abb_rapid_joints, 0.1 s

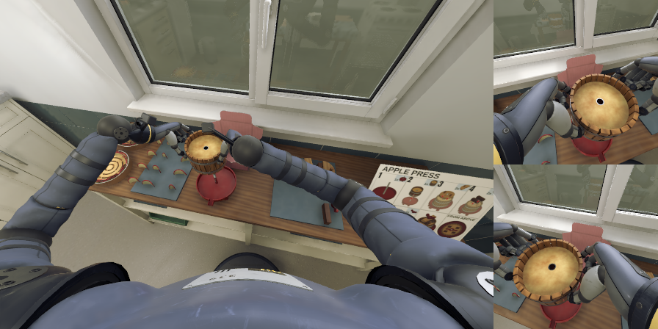R joints 45 12 -64 113 12 -86 98, 496 98 300, 12 54 -83, 98 -21 0, 51, tips 4 3 123, 11 94 124, 6 44 69, -10 41 61, -21 40 55. L joints 23 52 -21 112 72 -61 32, 516 207 299, -10 -54 -83, -99 16 1, 49, tips 4 -5 123, 11 -94 124, 6 -44 70, -10 -41 61, -21 -40 55. Torso joints 813. Base. Camera 123 2 753, 57 0 -82, 1 -100 0
T_ROB_R: MoveAbsJ [45.5,12.4,-64.0,113.2,12.3,-85.5,97.6], vmax, fine, tool0;
T_ROB_R: g_MoveTo 51.2;
T_ROB_R: Set_thumb [3.6,2.8,122.9];
T_ROB_R: Set_index [11.4,94.2,123.9];
T_ROB_R: Set_middle [6.2,43.9,68.9];
T_ROB_R: Set_ring [-9.9,41.4,61.1];
T_ROB_R: Set_little [-21.2,40.4,55.2];
T_ROB_L: MoveAbsJ [23.2,52.4,-21.3,111.6,71.6,-61.1,32.2], vmax, fine, tool0;
T_ROB_L: g_MoveTo 49.3;
T_ROB_L: Set_thumb [3.8,-4.6,123.2];
T_ROB_L: Set_index [11.4,-93.8,124.0];
T_ROB_L: Set_middle [5.9,-44.1,69.6];
T_ROB_L: Set_ring [-9.5,-40.8,61.4];
T_ROB_L: Set_little [-21.0,-39.7,55.5];
Set_torso [813.0];
Set_base [0.0,0.0,0.0];

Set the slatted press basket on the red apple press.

T_ROB_R: MoveAbsJ [45.5,11.7,-64.2,112.8,12.5,-84.2,97.5], vmax, fine, tool0;
T_ROB_R: g_MoveTo 36.3;
T_ROB_R: Set_thumb [14.6,13.2,124.7];
T_ROB_R: Set_index [15.8,81.6,125.3];
T_ROB_R: Set_middle [6.1,43.9,69.5];
T_ROB_R: Set_ring [-10.0,40.6,61.6];
T_ROB_R: Set_little [-21.2,39.4,56.2];
T_ROB_L: MoveAbsJ [23.1,51.7,-21.6,112.2,72.8,-60.6,31.7], vmax, fine, tool0;
T_ROB_L: g_MoveTo 34.6;
T_ROB_L: Set_thumb [15.1,-13.2,124.7];
T_ROB_L: Set_index [15.0,-80.7,125.4];
T_ROB_L: Set_ring [-9.7,-41.1,61.8];
T_ROB_L: Set_little [-21.4,-40.0,56.2];
